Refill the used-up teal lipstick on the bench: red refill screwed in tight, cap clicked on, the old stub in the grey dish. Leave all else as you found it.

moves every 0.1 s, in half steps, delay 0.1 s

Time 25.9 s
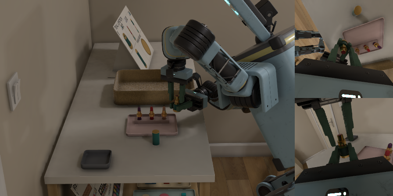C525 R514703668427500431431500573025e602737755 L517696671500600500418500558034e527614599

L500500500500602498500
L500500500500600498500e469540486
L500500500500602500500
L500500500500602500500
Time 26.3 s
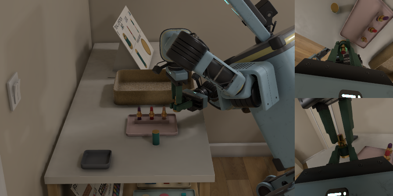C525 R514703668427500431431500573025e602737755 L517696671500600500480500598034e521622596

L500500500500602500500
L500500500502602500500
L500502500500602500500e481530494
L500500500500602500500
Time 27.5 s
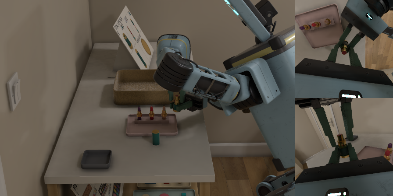C525 R514703668427500431431500573025e602737755 L517696671500600500585500447034e511638594

L500500500500602498500
L500500500500594500500
L500500500502558500500
L500500500500520500500
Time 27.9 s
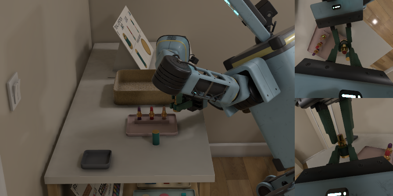C525 R514703668427500431431500573025e602737755 L517696671500600500530500405034e509640594

hold
L500500500500500500466
hold
hold
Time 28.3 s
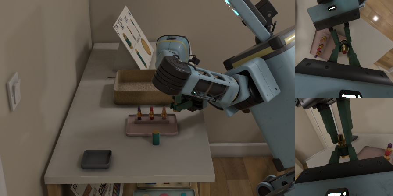C525 R514703668427500431431500573025e602737755 L517696671500600500527500404029e509640594

hold
L500500502500492500500
L500500502500456500500e500498502
L500500502500418500500
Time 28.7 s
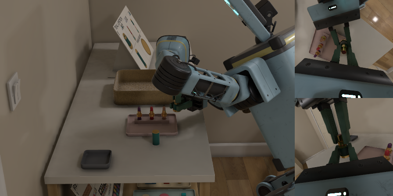C525 R514703668427500431431500573025e602737755 L517696670500600500533500405020e509640594

L500500502500402500500
L500500502500398502500
L500500502500398502500e506488499
L500500500502398502500
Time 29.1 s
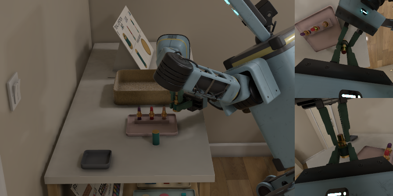C525 R514703668427500432432500573025e602737755 L517696671500600499587500451020e510637594

L500500500502396500500
L500498502500396500500
L500500502500398502500
L500500502500398502500e510482501
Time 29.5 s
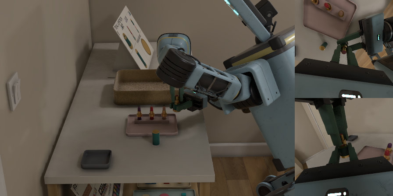C525 R514703668427500432432500573025e602737755 L517696670501600500596500527020e513634594

L500500502500398502500
L498500502500396502500
L498500502500396502500
L498500500500398502500
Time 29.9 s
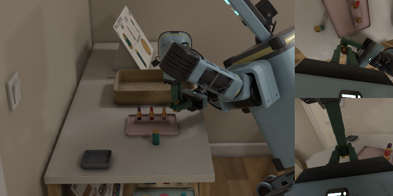C525 R514703668427500432432500573025e602737755 L517696671500600500550500587020e515630595

L500500500500398502500e518476504
L500500500500398502500
L498500502500398502500
L498498502500398502500
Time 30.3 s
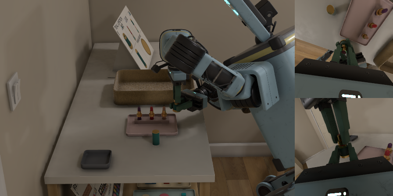C525 R514703668427500431431500573025e602737755 L517696670500600500475500597020e519624596

L498500500500400502500
L498500500500408502514e525466513
L498500500500442502500
L500500500500478500500
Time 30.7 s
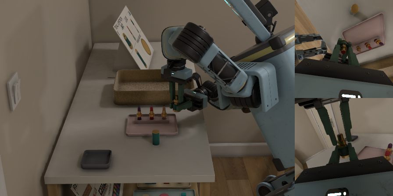C525 R514703668427500431431500573025e602737755 L517696671500600500419500558032e525616599

hold
hold
hold
L500500500500544500500
L500500500500588500500
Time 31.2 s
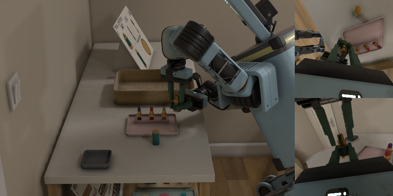C525 R514703668427500431431500573025e602737755 L517696671500600500416500555034e526615599

L500500500500602500500
L500500500500600500500
L500500500500602500500e473538489
L500500500500602500500
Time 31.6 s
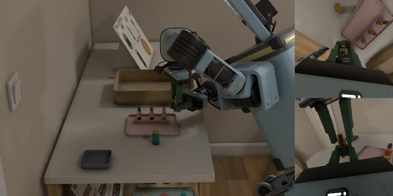C525 R514703668427500431431500573025e602737755 L517696671500600500472500596034e521622596

L500500500500602498500
L500500502500602498500
L500500502500600500500
L500500500500602500500e483528494
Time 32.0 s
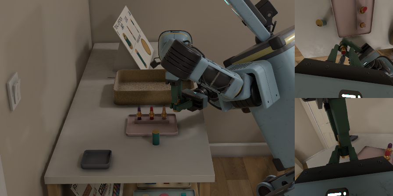C525 R514703668427500431431500573025e602737755 L517696671500600500547500588034e516629595

L500500500502602500500
L500502500500602498500
L502500500500602500500
L500500500500602500500
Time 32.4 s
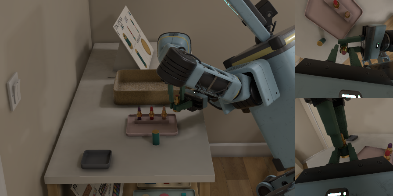C525 R514703668427500431431500573025e602737755 L517696671500600500595500530034e513634595

L500500500500602500500
L500500500500602498500e488520499
L500500500500602498500
L500500500500602500500
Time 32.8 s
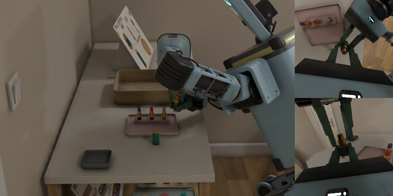C525 R514703668427500431431500573025e602737755 L517696671500600500589500455034e511637594

L500500500500602500500
L500500500500594500500
L500500500500558500500e494512499
hold
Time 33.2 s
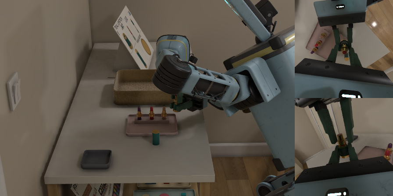C525 R514703668427500431431500573025e602737755 L517696671500600500535500406034e509640594

L500502500500504498500
L500500500500500500466
hold
hold
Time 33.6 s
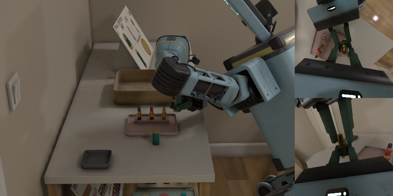C525 R514703668427500431431500573025e602737755 L517696671500600500525500403034e509641594

hold
L500500502500492500500
L500500502500458500500
L500498502502420500500
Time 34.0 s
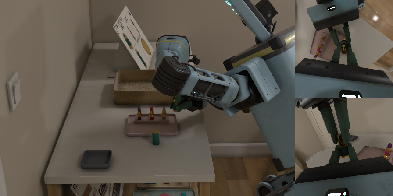C525 R514703668427500431431500573025e602737755 L517696670500600499528499404020e509641595

L500498500502400500500
L500498500500396500500e506490499
L500498502500398500500
L500498502500398502500
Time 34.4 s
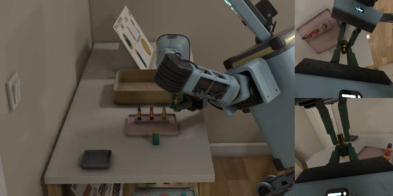C525 R514703668427500431431500573025e602737755 L517696670500600500582499443020e510638594

L500498502500398502500
L500498502502398502500
L498498502502398502500e510486499
L498496502500398502500
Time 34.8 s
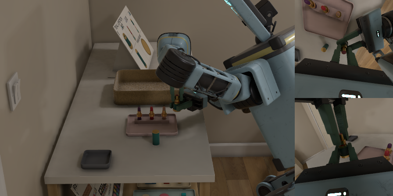C525 R514703668427499432432500573025e602737755 L517696670500600500599500516020e513634594

L498496502500398502500
L500496502500398502500
L500498500500398502500e514478502
L500498500500398502500
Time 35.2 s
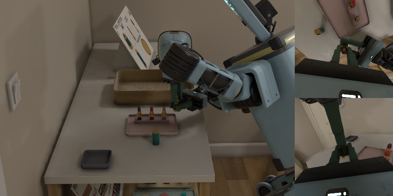C525 R514702668427499432432501573025e602737755 L517695671500600500559500581020e516629595

L498496502500398502500
L498496502500398502500
L498496502500398502500
L498496500500398502500e525470507
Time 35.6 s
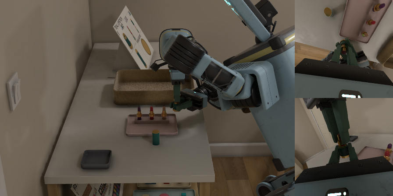C525 R514702668427499431431501573025e602737755 L517695671500600500486500599020e520624596

L498496500500398502500
L498496500500408502500
L500496502500444500500
L500498502500480500500
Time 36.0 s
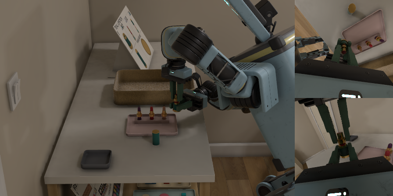C525 R514703668427500431431500573025e602737755 L517695670500600500422500563020e525616598

L498500500
hold
L500496500
L500476500
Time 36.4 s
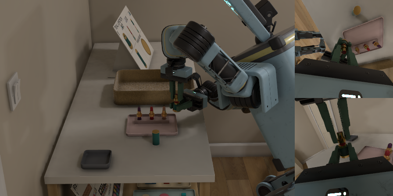C525 R514703668427500431431500573025e602737755 L517695671501600500417501556020e526615599

L494456497
L468456482500498502500
L438466463500496502500
L419488449500494500500e487542454
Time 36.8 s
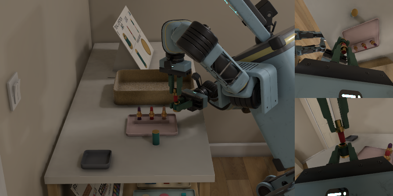C525 R514703668427500431431500573025e602737755 L515687669500600500417500555020e529615596

L412508442500494500500
L408518441498494500500
L408520441498494502500
L408522441498494502500
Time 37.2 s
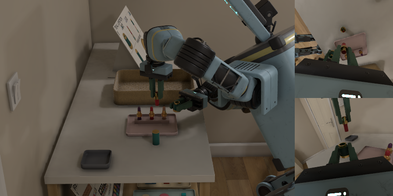C525 R514703668427500431431500573025e602737755 L499687659501600501415500552020e525625587

L408524441498494502500
L408524441498492500500
L408522441500492500500e478532496
L408522441500494502500e478530502
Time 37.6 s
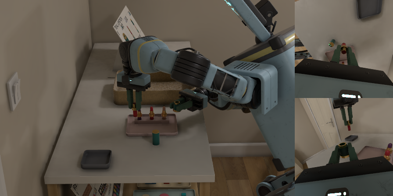C525 R514703668427500431431500573025e602737755 L476692644501600500412501547020e522632584

L408526441498494502500e477522509
L408530443498494502500
L412536446500494502500
L423552451500494502500
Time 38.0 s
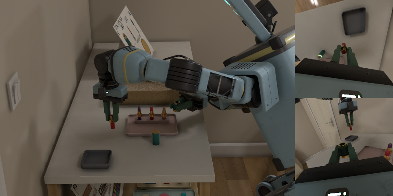C525 R514703668427500431431500573025e602737755 L456697632501600500410500543020e517637585

L438564461498494502500
L464564478498494502500
L487556492
L498534498
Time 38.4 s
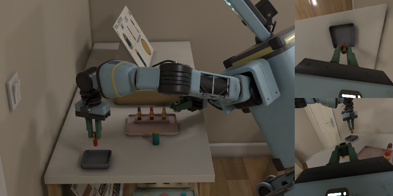C525 R514703668427500431431500573025e602737755 L443709623500600500408500538020e511642590

hold
hold
hold
L501518492
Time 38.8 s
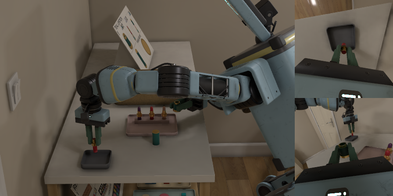C525 R514703668427500431431500573025e602737755 L443713623500600500408500538020e510644590

L502534484
L501536488
L500526496
L500516500
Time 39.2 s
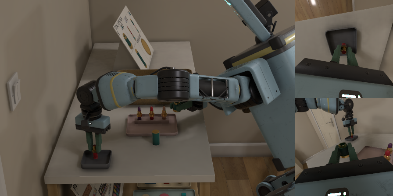C525 R514703668427500431431500573025e602737755 L443720621500600500408500538020e510646588

L500508500500500500520
hold
hold
hold
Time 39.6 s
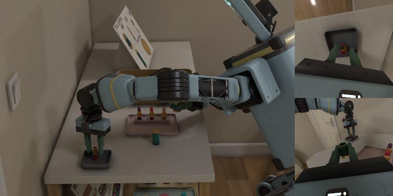C525 R514703668427500431431500573025e602737755 L443721621500600500408500538040e510647588

hold
hold
L500470500
L503442506500502500500
L521434531500514500500e510480497
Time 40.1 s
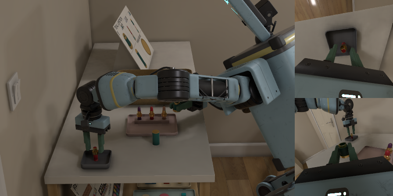C525 R514703668427500431431500573025e602737755 L443717621500600500408500538040e510646588

L538446557500528498500
L550464572500534498500
L555478581500536500500
L557488583502538500500
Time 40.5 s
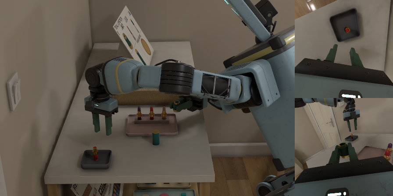C525 R514703668427500431431500573025e602737755 L450707632500600500416500554040e512641588

L557490583502538498500
L557492583500536498500
L557494583500536500500
L557494585502536500500
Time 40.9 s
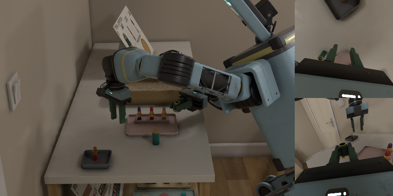C525 R514703668427500431431500573025e602737755 L464705652500600499437500577040e512635593

L557492585502536498500
L557494583500536498500e489482547
L557494583500536498500
L557494583502536498500
